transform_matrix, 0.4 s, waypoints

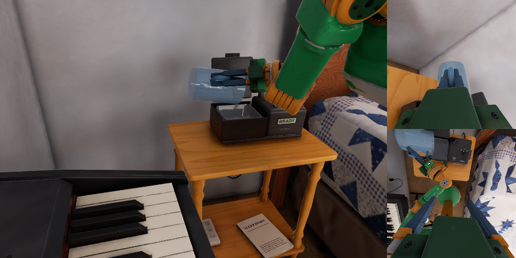R 329 -15 1005, 0 0 -100, 0 -100 0, 80. L 473 196 785, 56 80 -21, 51 -14 85, 11. Camera -235 458 1015, 86 -24 -46, -26 -96 2
right matrix: 1.000 0.000 -0.002 0.329 0.000 -1.000 -0.001 -0.015 -0.002 0.001 -1.000 1.005; gripper: 0.080
left matrix: -0.653 0.513 0.556 0.473 0.577 -0.138 0.805 0.196 0.490 0.847 -0.206 0.785; gripper: 0.011

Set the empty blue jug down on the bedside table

right matrix: 1.000 0.000 0.000 0.329 0.000 -1.000 -0.001 -0.014 0.000 0.001 -1.000 1.005
left matrix: -0.633 0.527 0.566 0.461 0.742 0.207 0.637 0.243 0.218 0.824 -0.523 0.757; gripper: 0.000
